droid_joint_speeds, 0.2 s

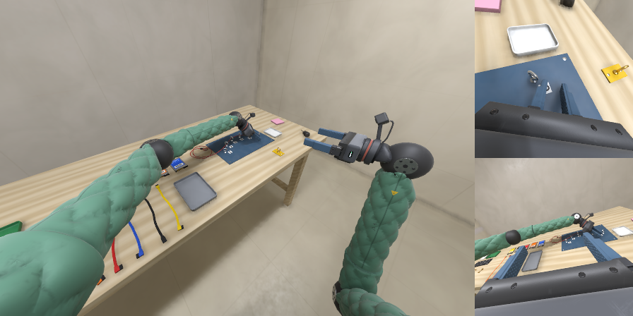R joints 17 14 19 144 -108 83 -6, 583 -242 309, 66 74 -8, 73 -67 -12, 110. L joints 75 10 -80 49 -67 53 -57, 1044 -125 23, 13 -73 -67, -98 -17 0, 26. Torso joints 602. Camera 149 -1 572, 78 1 -63, 1 -100 0

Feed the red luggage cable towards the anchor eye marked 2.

[0.00, 0.00, 0.00, 0.00, 0.00, 0.00, 0.00, 0.00, 0.06, 0.03, 0.00, 0.07, -0.01, 0.03, 0.08, 0.77, 0.000]
